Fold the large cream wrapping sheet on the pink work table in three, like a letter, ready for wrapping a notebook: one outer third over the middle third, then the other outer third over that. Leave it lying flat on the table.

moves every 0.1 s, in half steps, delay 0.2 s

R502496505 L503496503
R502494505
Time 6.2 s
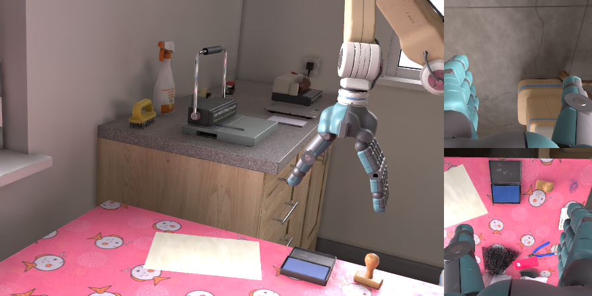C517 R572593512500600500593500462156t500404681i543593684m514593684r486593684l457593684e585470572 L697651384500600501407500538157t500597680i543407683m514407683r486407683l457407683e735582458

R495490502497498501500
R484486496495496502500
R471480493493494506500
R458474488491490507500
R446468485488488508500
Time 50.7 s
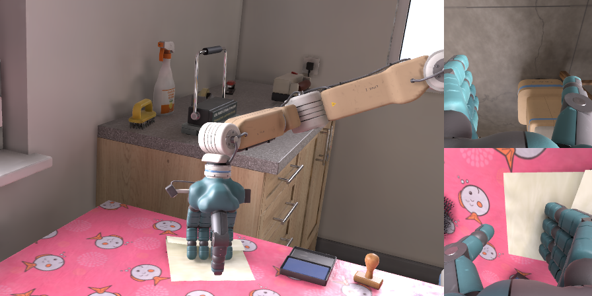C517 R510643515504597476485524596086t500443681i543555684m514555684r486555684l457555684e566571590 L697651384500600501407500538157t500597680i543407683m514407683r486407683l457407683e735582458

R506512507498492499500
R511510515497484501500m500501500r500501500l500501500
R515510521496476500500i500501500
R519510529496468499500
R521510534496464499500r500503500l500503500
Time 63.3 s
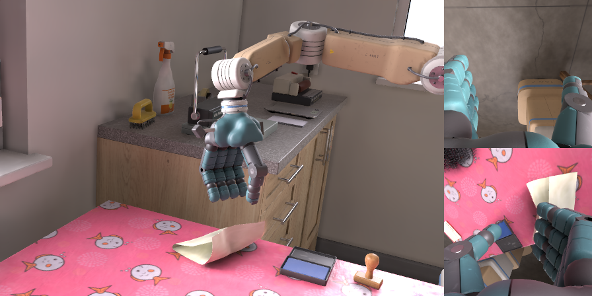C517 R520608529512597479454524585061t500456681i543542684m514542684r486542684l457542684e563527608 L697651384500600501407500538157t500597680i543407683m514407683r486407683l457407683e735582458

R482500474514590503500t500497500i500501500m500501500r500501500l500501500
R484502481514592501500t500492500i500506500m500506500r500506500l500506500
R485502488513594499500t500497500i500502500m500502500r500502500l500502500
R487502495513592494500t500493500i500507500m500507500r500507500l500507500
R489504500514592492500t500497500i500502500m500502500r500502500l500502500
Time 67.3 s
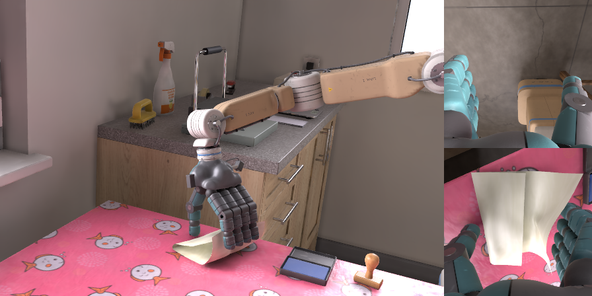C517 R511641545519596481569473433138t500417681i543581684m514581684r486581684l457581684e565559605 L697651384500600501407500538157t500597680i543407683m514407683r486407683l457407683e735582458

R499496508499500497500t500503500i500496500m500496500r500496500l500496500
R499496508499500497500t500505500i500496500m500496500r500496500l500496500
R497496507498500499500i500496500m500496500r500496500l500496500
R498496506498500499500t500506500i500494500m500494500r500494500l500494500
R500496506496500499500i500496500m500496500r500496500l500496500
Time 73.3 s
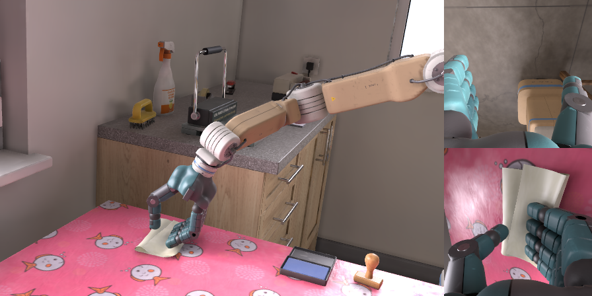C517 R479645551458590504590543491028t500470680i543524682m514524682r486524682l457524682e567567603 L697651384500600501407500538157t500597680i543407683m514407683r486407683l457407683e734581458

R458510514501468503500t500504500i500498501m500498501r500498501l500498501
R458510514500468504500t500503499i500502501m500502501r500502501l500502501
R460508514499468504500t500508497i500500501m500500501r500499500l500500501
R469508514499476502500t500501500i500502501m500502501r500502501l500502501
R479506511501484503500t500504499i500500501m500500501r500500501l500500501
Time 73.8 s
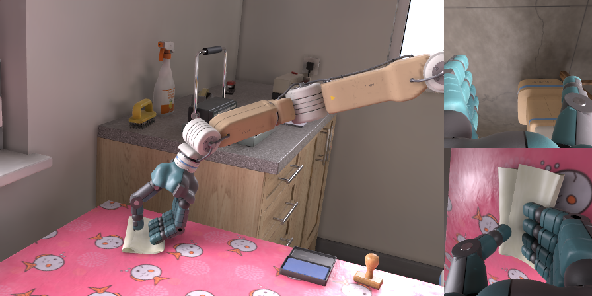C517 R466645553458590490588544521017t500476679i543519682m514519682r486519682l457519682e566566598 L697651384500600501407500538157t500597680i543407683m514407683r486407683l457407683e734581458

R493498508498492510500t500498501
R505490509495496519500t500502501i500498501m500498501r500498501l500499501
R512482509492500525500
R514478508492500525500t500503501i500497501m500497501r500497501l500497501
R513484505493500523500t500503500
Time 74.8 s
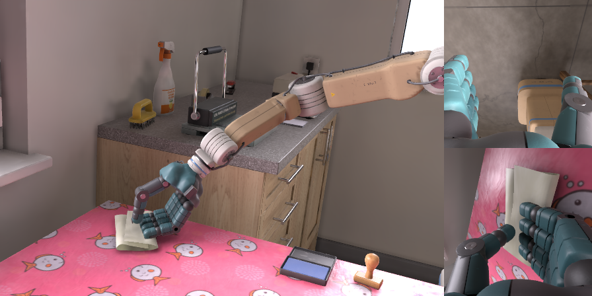C517 R465643555434572479569569522005t500482680i543512684m514512684r486512684l457512684e571563615 L697651384500600501407500538157t500597680i543407683m514407683r486407683l457407683e735581458

R489508496t500505500i500495500m500495500r500495500l500495500
R491510496t500506500i500495500m500495500r500495500l500495500
R497510501
R501510503t500506500
R504508501t500507499
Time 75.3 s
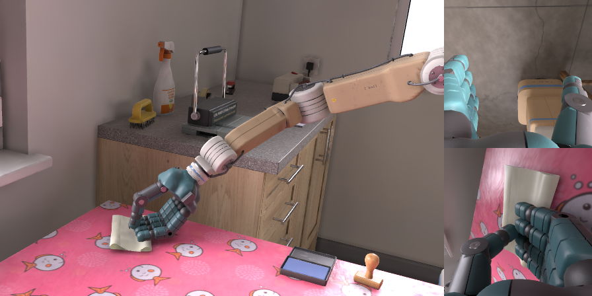C517 R463646554432570478566572521000t500487681i543505684m514505684r486505684l457505684e572568613 L697651384500600501407500538157t500597680i543407683m514407683r486407683l457407683e735581458

Rt500508497i500497499m500496499r500496499l500497499
Rt500515492i500494497m500494497r500494497l500494497
Rt500522488i500491496m500490496r500490496l500491496
Rt500523487i500490495m500490495r500490495l500490495
R501492503501502498500t500522488i500491496m500491496r500491496l500491496
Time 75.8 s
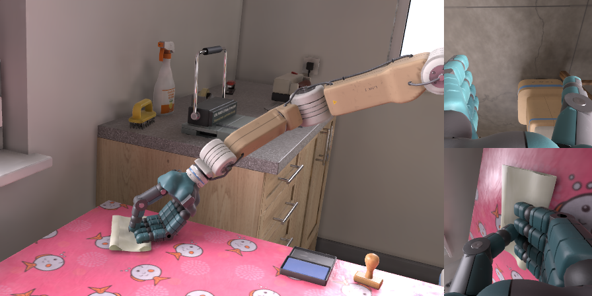C517 R463647554432569478566572521000t500489681i543503684m514504684r486504684l457503684e572570612 L697651384500600501407500538157t500597680i543407683m514407683r486407683l457407683e735581458

R499474502504502491500t500515492i500496497m500496497r500496497l500496497
R496452500508500480500t500507497i500500499m500500499r500500499l500501499
R494438498508500475500t500495500i500510500m500510500r500510500l500510500
R494438498508500473500t500498500i500504500m500504500r500504500l500504500
R494440498508500473500t500493500i500508500m500508500r500508500l500508500
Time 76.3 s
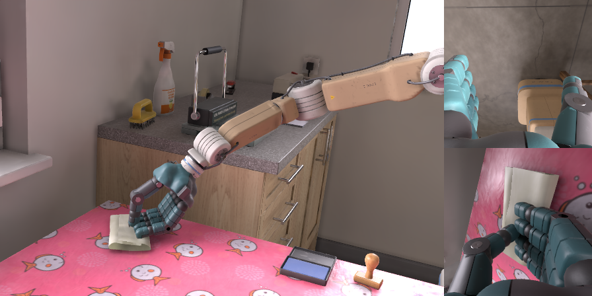C517 R462640554441578481575562524000t500489680i543507683m514507683r486507683l457507683e568563609 L697651384500600501407500538157t500597680i543407683m514407683r486407683l457407683e735581458

R494444498508500475500t500491500i500509500m500509500r500509500l500509500
R498464499504500484500
R504486501502500494500
hold
hold
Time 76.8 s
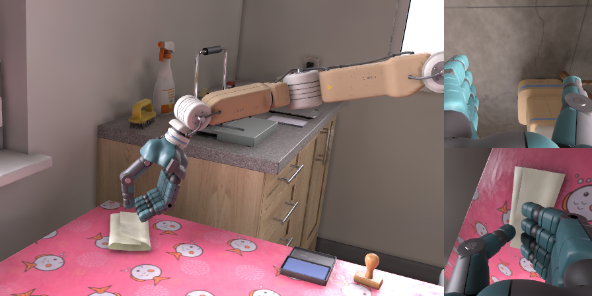C517 R460631553456588485584547527010t500481680i543517683m514517683r486517683l457517683e563557601 L697651384500600501407500538157t500597680i543407683m514407683r486407683l457407683e735582458

hold
hold
R502494501
R503494499
hold
hold
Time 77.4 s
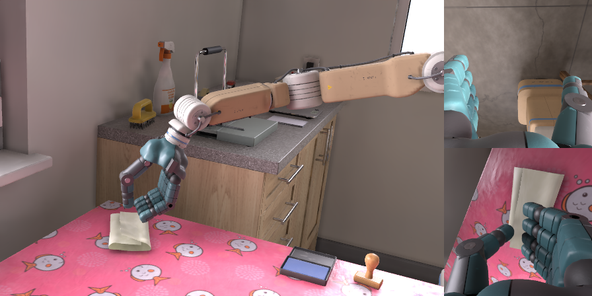C517 R460631553455588486584547527014t500479680i543518683m514518683r486518683l457518683e563557600 L697651384500600501407500538157t500597680i543407683m514407683r486407683l457407683e735582458

hold
R502498529497506512500
R499502551493512523500t500504499i500499500m500499500r500499500l500499500
R501504563491514529500t500502500i500498500m500498500r500498500l500498500
R504508555492514527500t500504500i500495500m500495500r500495500l500495500
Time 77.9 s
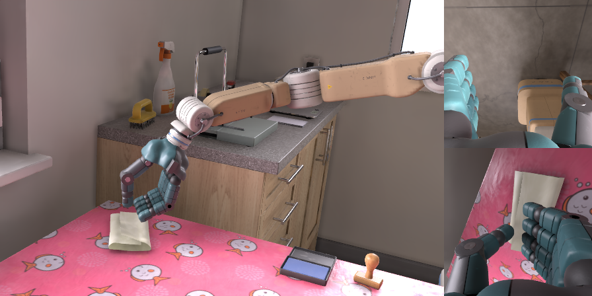C517 R460631556450586487582552524014t500479680i543518683m514518683r486518683l457518683e564557603 L697651384500600501407500538157t500597680i543407683m514407683r486407683l457407683e735582458

R504522534496508522500t500504500
R505536510496502516500t500504500i500495500m500495500r500495500l500495500
R506542500497502514500t500504500i500495500m500495500r500495500l500495500
R506540502497502514500t500504500i500495500m500495500r500495500l500495500
R502528501499500508500t500504500i500495500m500495500r500495500l500495500
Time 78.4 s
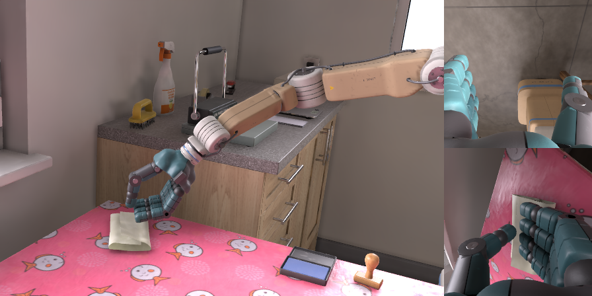C517 R459640565432572486571569514002t500484680i543512683m514512683r486512683l457512683e570560616 L697651384500600501407500538157t500597680i543407683m514407683r486407683l457407683e735581458

R497514501t500504500i500495500m500495500r500495500l500495500
R492506499t500504500i500495500m500495500r500495500l500495500
R491508501t500504500i500496500m500496500r500496500l500496500
R498510499t500505500
R504510501
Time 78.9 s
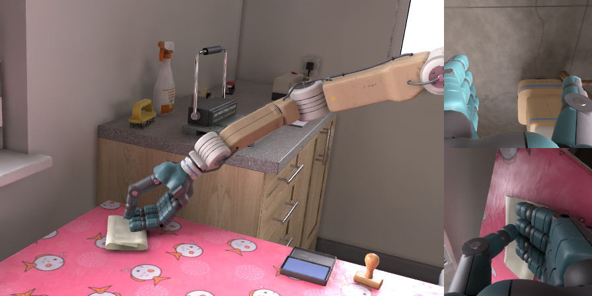C517 R457645565430570486568572514000t500488680i543506684m514506684r486506684l457506684e571567613 L697651384500600501407500538157t500597680i543407683m514407683r486407683l457407683e735581458

Rt500505498i500497499m500497499r500497499l500497499
Rt500513493i500493497m500493497r500493497l500493497
Rt500521489i500490496m500490496r500490496l500490496
R502494501t500522488i500490495m500490495r500490495l500490495
R499474502502500490500t500515492i500495497m500495497r500495497l500495497
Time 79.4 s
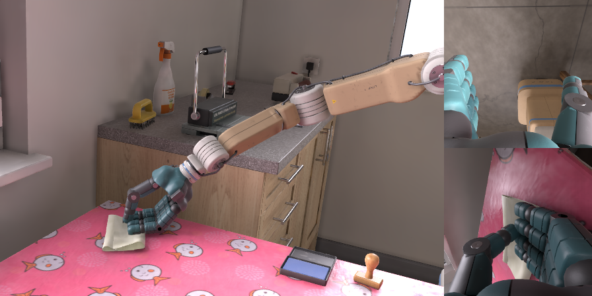C517 R457647565430570486568572514000t500489680i543504684m514504684r486504684l457504684e572569611 L697651384500600501407500538157t500597680i543407683m514407683r486407683l457407683e735581458

R495452502504500478500t500507497i500500499m500500499r500500499l500500499
R494438500506500474500t500494500i500510500m500507499r500507499l500510500
R494438498506500472500t500498500i500504500m500504500r500504500l500504500
R494440500506500472500t500493500i500508500m500508500r500508500l500508500
R494444498504500474500t500491500i500509500m500509500r500509500l500509500
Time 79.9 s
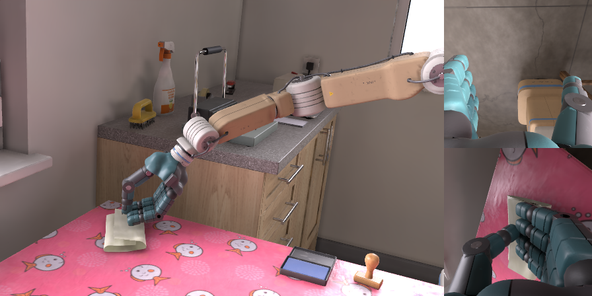C517 R455639565441580488578560516000t500489680i543508683m514508683r486508683l457508683e568562608 L697651384500600501407500538157t500597680i543407683m514407683r486407683l457407683e735581458

R500462500502500484500m500508500r500508500
hold
hold
hold
R506494496
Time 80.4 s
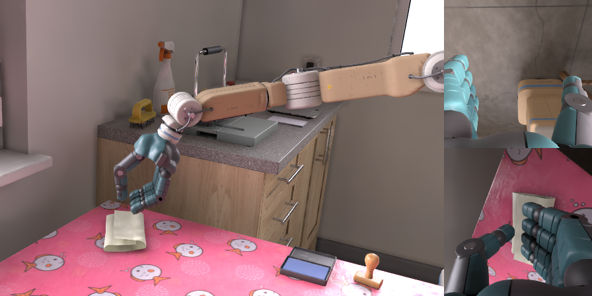C517 R454631564454588490587547517012t500480680i543518683m514518683r486518683l457518683e562557598 L697651384500600501407500538157t500597680i543407683m514407683r486407683l457407683e735582458

R515498461497500512500
R527502420496502522500t500505499i500498500m500498500r500498500l500498500
R535506404495502528500t500504500i500496500m500496500r500496500l500496500
R532508407493500528500i500496500m500496500r500496500l500496500
R523520442494498521500t500503501i500496500m500496500r500496500l500496500
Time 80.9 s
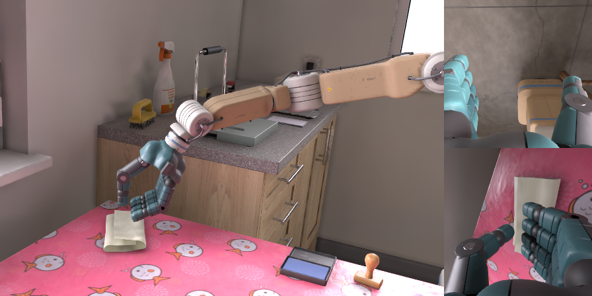C517 R458632550443581490580558516009t500481680i543516683m514516683r486516683l457516683e565561602 L697651384500600501407500538157t500597680i543407683m514407683r486407683l457407683e735582458

R509534482495500517500t500503500i500496500m500496500r500496500l500496500
R505544504496500516500t500504500i500496500m500496500r500496500l500496500
R506542507497500514500t500504500i500496500m500496500r500496500l500496500
R501528503t500504500i500496500m500496500r500496500l500496500
R496514500t500504500i500496500m500496500r500496500l500496500
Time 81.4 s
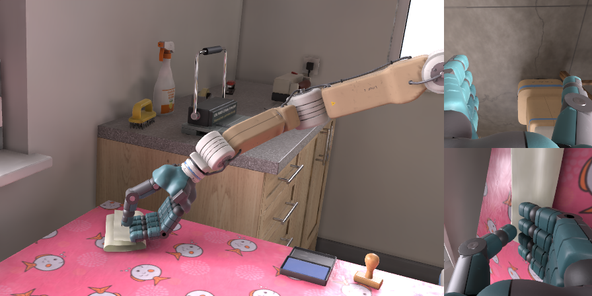C517 R460641543431571487570570513000t500485680i543511683m514511683r486511683l457511683e569570602 L697651384500600501407500538157t500597680i543407683m514407683r486407683l457407683e735582458

R492506499t500504500i500496500m500496500r500496500l500496500
R493510502t500504500i500496500m500496500r500496500l500496500
R496510500t500504500i500496500m500496500r500496500l500496500
R502508501t500505500
R504504501t500506498i500498499m500498499r500498499l500498499
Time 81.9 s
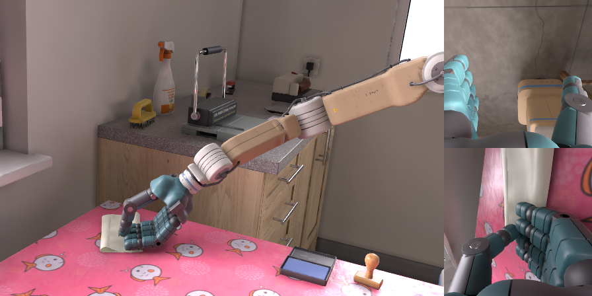C517 R458646542429570486568572513000t500488681i543506684m514506684r486506684l457506684e570576599 L697651384500600501407500538157t500597680i543407683m514407683r486407683l457407683e735582458

Rt500514493i500494497m500494497r500494497l500494497
Rt500522489i500491496m500491496r500491496l500491496
R501494503501500498500t500523488i500490496m500490496r500490496l500490496
R499474502502500490500t500515492i500495497m500495497r500495497l500495497
R495452502504500480500t500506497i500500499m500500499r500500499l500500499
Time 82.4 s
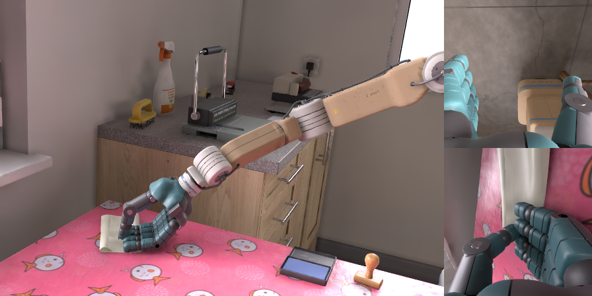C517 R458647542430570486568572513000t500490680i543504683m514504683r486504683l457504683e571577597 L697651384500600501407500538157t500597680i543407683m514407683r486407683l457407683e735582458

R494438500504500474500t500494500i500509500m500507500r500507500l500509500
R494438500505500472500t500498500i500504500m500504500r500504500l500504500
R494440500506500472500t500493500i500508500m500508500r500508500l500508500
R496444500506500474500t500491500i500509500m500509500r500509500l500509500
R502464501502500484500
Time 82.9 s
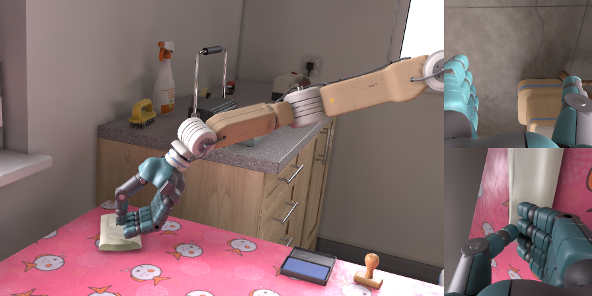C517 R456636542445583489581556516000t500488680i543510683m514510683r486510683l457510683e565568592 L697651384500600501407500538157t500597680i543407683m514407683r486407683l457407683e735582458

R504484501
hold
hold
R502498501498494510500t500501500i500498500m500498500r500498500l500498500
R497502501497488518500t500503499i500499500m500499500r500499500l500499500
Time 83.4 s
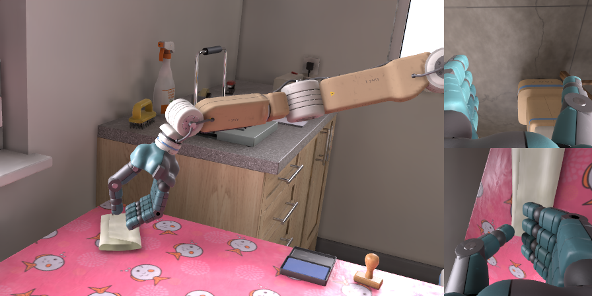C517 R455631542454588491587547517013t500480680i543518683m514518683r486518683l457518683e561562583 L697651384500600501407500538157t500597680i543407683m514407683r486407683l457407683e735582458

R495504502496486522500t500501500i500498500m500498500r500498500l500498500
R496502500494484521500t500502500i500499500m500499500r500499500l500499500
R496504500492484520500t500508497i500497499m500497499r500497499l500497499
R495508502492486520500t500504500i500496500m500496500r500496500l500496500
R501522503492492520500t500503501i500496500m500496500r500496500l500496500
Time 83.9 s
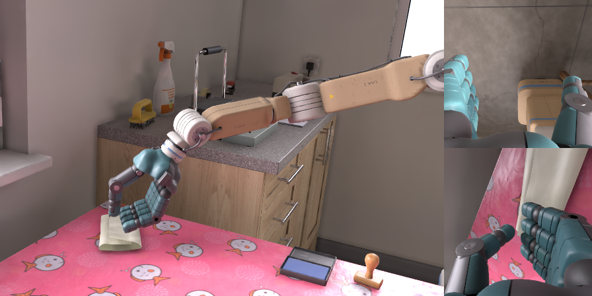C517 R453633541442579482576561525009t500481680i543516683m514516683r486516683l457516683e564564592 L697651384500600501407500538157t500597680i543407683m514407683r486407683l457407683e735582458

R506534502493498519500t500501502i500497501m500497501r500497501l500497501
R507540503493500519500t500503501i500496500m500496500r500496500l500496500
R508540501493500519500t500504500i500496500m500496500r500496500l500496500
R509532504496500516500t500505500i500495500m500495500r500495500l500495500
R507518503495500513500t500505500i500496500m500496500r500496500l500496500
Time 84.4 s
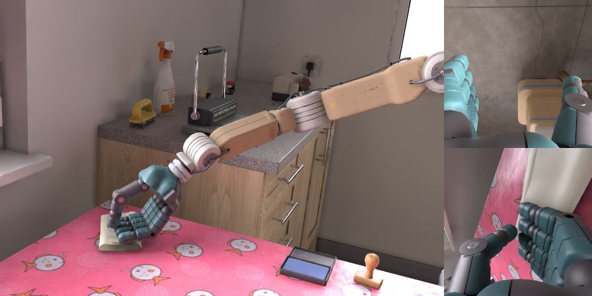C517 R452641541430567473562575523000t500486680i543511683m514511683r486511683l457511683e568571598 L697651384500600501407500538157t500597680i543407683m514407683r486407683l457407683e735582458

R507510503496500511500t500505500i500495500m500495500r500495500l500495500
R507512503496500509500t500503500i500498500m500498500r500498500l500498500
R507504503496500509500t500510495i500496498m500496498r500496498l500496498
R507498503496500509500t500518491i500492497m500492497r500492497l500492497
Rt500523488i500490496m500490496r500490496l500490496
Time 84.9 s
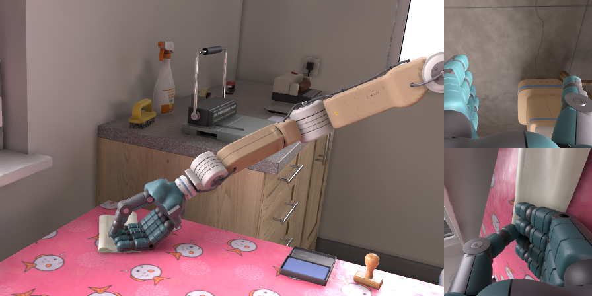C517 R453646541424558471554582521000t500489681i543506684m514506684r486506684l457506684e572578598 L697651384500600501407500538157t500597680i543407683m514407683r486407683l457407683e735582458

Ri500491496m500491496r500491496l500491496
hold
hold
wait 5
R501504503501502498500
R501508503503502493500
